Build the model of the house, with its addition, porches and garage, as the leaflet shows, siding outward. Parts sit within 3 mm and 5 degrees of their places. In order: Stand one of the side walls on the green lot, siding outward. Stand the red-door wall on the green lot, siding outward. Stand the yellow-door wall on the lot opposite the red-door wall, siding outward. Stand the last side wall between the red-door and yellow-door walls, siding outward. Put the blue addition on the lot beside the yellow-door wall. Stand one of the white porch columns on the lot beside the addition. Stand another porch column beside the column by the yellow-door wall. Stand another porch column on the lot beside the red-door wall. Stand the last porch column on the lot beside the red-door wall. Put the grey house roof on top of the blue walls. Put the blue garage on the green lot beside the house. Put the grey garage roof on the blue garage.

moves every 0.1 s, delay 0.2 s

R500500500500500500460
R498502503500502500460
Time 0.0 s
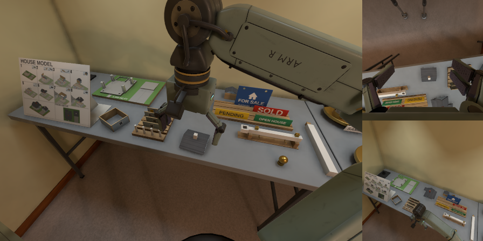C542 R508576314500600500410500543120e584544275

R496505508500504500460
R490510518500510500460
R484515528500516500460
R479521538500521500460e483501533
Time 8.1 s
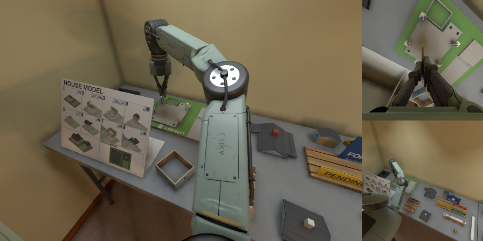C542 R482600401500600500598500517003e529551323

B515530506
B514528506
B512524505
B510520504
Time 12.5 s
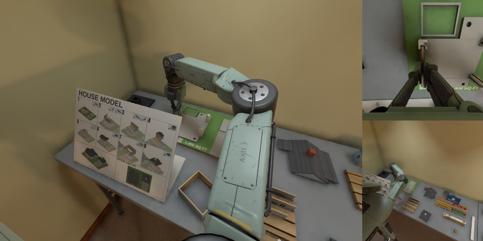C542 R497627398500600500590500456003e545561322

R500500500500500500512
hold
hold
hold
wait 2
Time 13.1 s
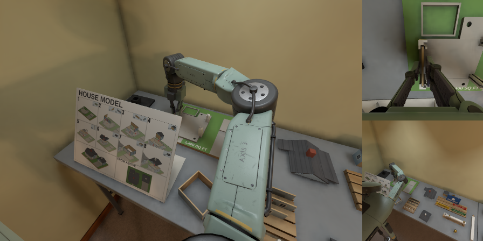C542 R497627398500600500590500456018e545561322

hold
hold
hold
hold
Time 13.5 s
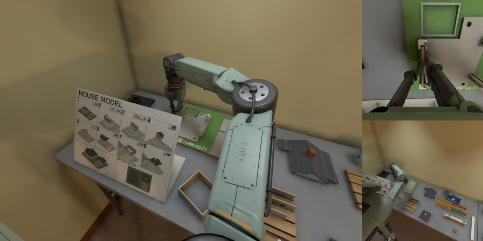C542 R497627398500600500590500456018e545561322

hold
R500494500
R500486500
R503477497500498500500
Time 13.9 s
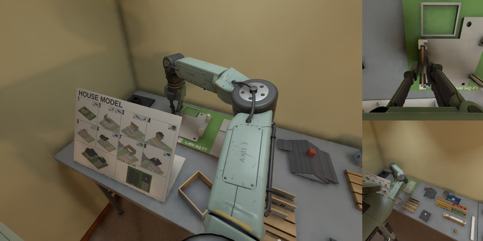C542 R497627398500600500590500456018e545561322

R508474490500495500504
R519477477500489500500
R528484464499484500500e542496474
R536491454499479500500e552502467
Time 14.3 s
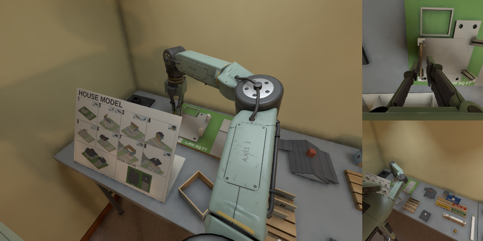C542 R498619396501600500591499459019e547556320

R539496450499477500500e553503461
R540499449499476500500e549499456
R540501449499477500500
R541502448499476500500
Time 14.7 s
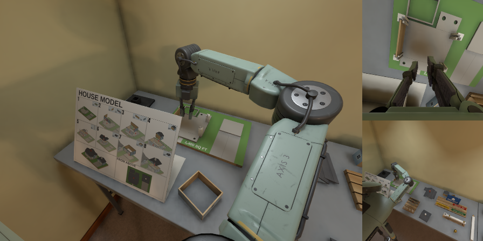C542 R513614376501600501599499489022e571555302

R541503448499476501500
R540502449499477501500
R540502450499477500500
R539502450499476500500
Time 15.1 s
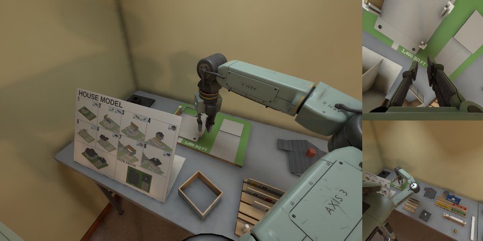C542 R530615354500600501597500523022e587556279

R540502449498476500500
R541502448499476500500e515509435
R541502449499477500500
R540502449499477500500
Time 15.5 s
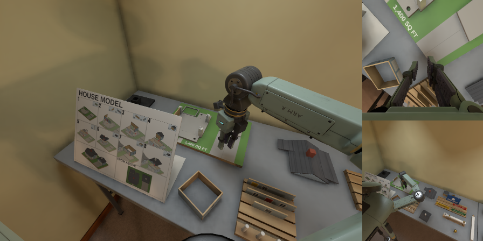C542 R546615333500600501584500554022e596561254

R539503450499477500500
R536506454499478499500
R533508458499480499500
R527512465499484500500e492517456
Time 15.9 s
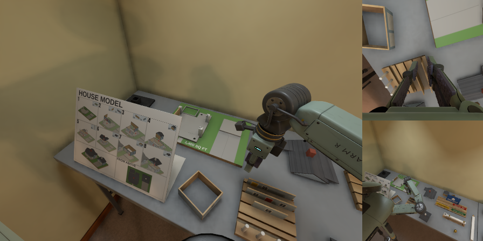C542 R561616315500600501565500576022e598566233

R521515474499488500500e492511466
R512515485499493500500e494505482
R505512494
R501507499
